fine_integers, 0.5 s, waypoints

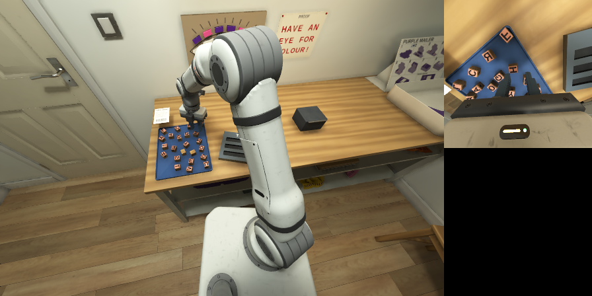R 518 296 73, 0 -1 -100, -30 -96 1, 32. Camera -2 154 619, 59 2 -80, 3 -100 0
51833,29612,7297,30973,-4678,20,3193

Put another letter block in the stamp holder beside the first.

52145,30691,6451,31119,-4293,129,3193
